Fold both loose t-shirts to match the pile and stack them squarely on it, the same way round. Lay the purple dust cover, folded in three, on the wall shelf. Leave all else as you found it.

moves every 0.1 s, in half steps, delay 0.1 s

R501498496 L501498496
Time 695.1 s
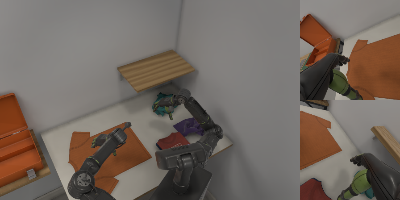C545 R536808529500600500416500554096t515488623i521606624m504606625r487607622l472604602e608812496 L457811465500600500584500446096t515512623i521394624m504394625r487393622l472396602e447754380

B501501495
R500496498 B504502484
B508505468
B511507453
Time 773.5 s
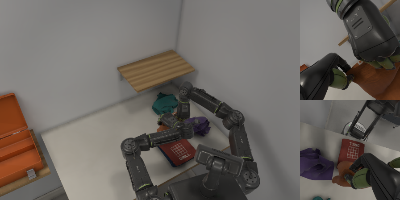C545 R566805526493585552511553416002t519542622i516560626m504558625r488555620l472554609e622767482 L537805507473588538551547428001t515456621i517439626m504441625r488448622l472446609e492782443

hold
hold
hold
hold
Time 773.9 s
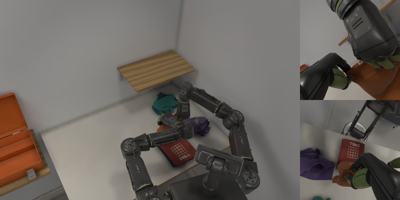C545 R566805526493585552511553416002t519542622i516560626m504558625r488555620l472554609e622767482 L537805507473588538551547428001t515456621i517439626m504441625r488448622l472446609e492782443

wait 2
R499488498502500499500 L495488497
R496478501 L490478500
R489472504504500499500 L487472503
R486476509506500501500 L482474508
R481486518506500501500 L477484517
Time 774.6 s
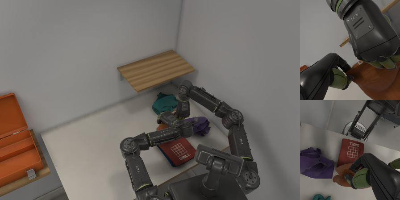C545 R565801527493584554511554417002t519542622i516560626m504558625r488555620l472554609e620765481 L536801508473588538551547428001t515456621i517439626m504442625r488448622l472446609e491780443

R476496525506500499500 L474494525
R475502527506500499500 L473500529
R478504526 L475504527t504474487
R486512515 L484512515
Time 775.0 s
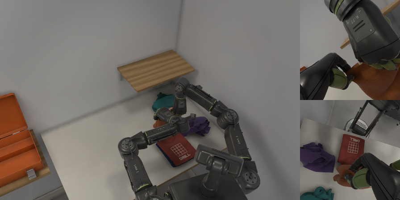C545 R560800532493582557511558419002t519542622i516560626m504558625r488555620l472554609e613764481 L531800513473588538551547428001t515456621i517439626m504442625r488448622l472446609e489780442

R495520505502500500500 L493520504i503523491e496510499
R500522500 L498524500m501511495e496510499
R502520499 L500522498r500501500e496510499
R500512498 L500514498t501474486l500501500
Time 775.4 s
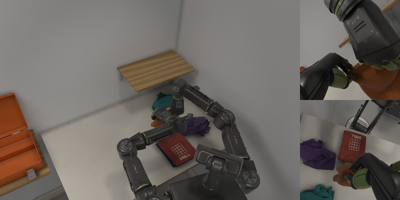C545 R558805535493581558511558420002t519542622i516560626m504558625r488555620l472554609e610767481 L529804516473588538551547428001t519456622i528441626m504441626r488448622l472446609e488782442

Lt501473486m500512495
R499498496
hold
Lr500501500
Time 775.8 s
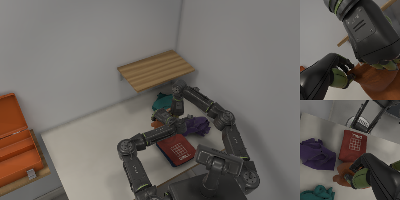C545 R558806535493581558511558420002t519542622i516560626m504558625r488555620l472554609e610767481 L529806516473588538551547428000t519456622i529441626m503443625r488449622l472447609e488782442

Lt501473485m501510495l500501500
hold
hold
hold
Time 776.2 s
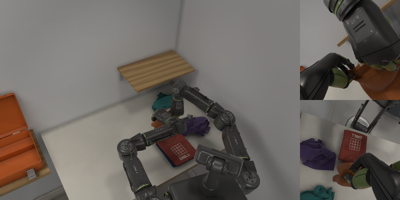C545 R558806535492581558511558420002t519542622i516560626m504558625r488555620l472554609e610767481 L529806516473588538551547428000t519456622i530441626m503444625r488450622l472448609e488782442

hold
hold
hold
hold
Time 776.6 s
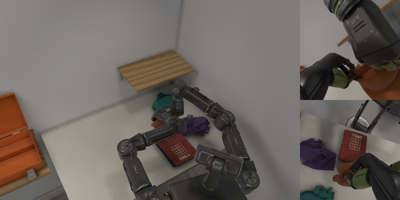C545 R558806535492581558511558420002t519542622i516560626m504558625r488555620l472554609e611767481 L529806516473588538551547428000t519456622i530441626m503445625r488450622l472448609e488782442

hold
hold
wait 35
R507492489 L507492489
R513486480500502500500 L515488481
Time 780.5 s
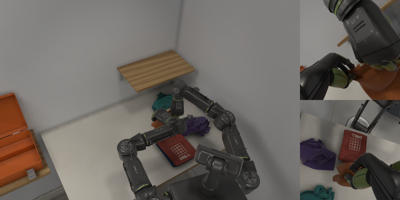C545 R559806534492581558511558420002t519542622i516560626m504558625r488555620l472554609e611767481 L529805515473588538552547428000t519456622i530441626m503445625r488450622l472448609e488782442

R518488473 L522490474500502500500
R519496470e534496504 L525496471
R516514475498500501500 L518514473
R513530480 L513532480502500500500
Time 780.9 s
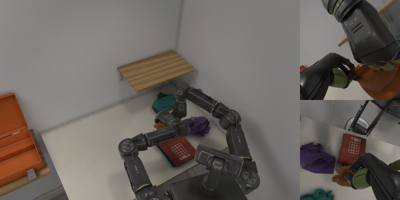C545 R562806529493581558511558419002t519542622i516560626m504558625r488554620l472554609e619767482 L534805510473588538551547428000t519456622i530442626m503444625r488450622l472448609e490783442

R510546484 L510548484
R510550484 L510550482501500502500
R511546478 L511546478
R514538476 L512538476e502522499
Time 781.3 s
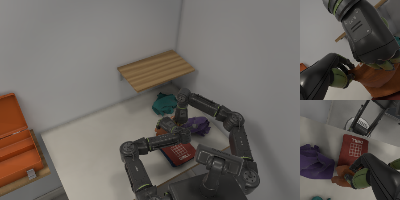C545 R564815526493582557510558419002t519542622i516560626m504558625r488554620l472554609e624771483 L536815507472587539550548428000t519455622i530442626m503444625r488450622l472448609e491788442

R514536475 L514536475e502520499
R515534473 L517534473e506522499
R517536471 L517536471502500500500e506524499
R517532469 L517532471e510522500
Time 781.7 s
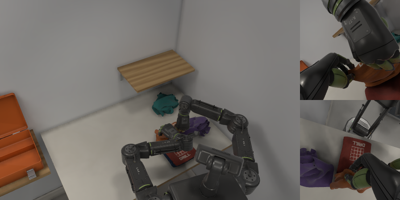C545 R568823521493582557510558419002t519542622i516560626m504558625r488554620l472554609e630776483 L539823502472587540550549429000t519455622i530442626m503444625r488450622l472448609e492793442

R519532470 L515532469e510520500
R517530469 L518532467e512510503
R518532467 L520532466e519484508
R518530467 L520532468e522460513
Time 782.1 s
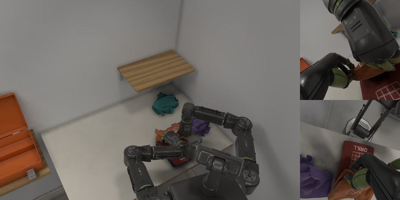C545 R572831514493582557510558419002t519542622i516560626m504558625r488554620l472554609e637780482 L544831496472587541550550429000t518455622i530442626m503444625r488450622l472448609e495797443

R518530467e526510494 L518530467e524454514
R518530467500500500500 L518530467500500502500e534466512
R518526467 L518528467501500502500e539470511
R518528467502500500500 L518528465e543472510
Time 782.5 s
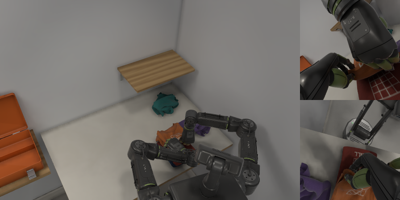C545 R576838508493581558510558419002t519542622i516560626m504558625r488554620l472554609e643782481 L548838490471586541550551430000t518455622i530442626m503444625r488450622l472448609e501789446

R520530468 L519530463502500500500e541474509
R520526468 L518526465e548480507
R515520471500500500500 L515520471500500502500e538486505
R509510479 L509512479e528490504
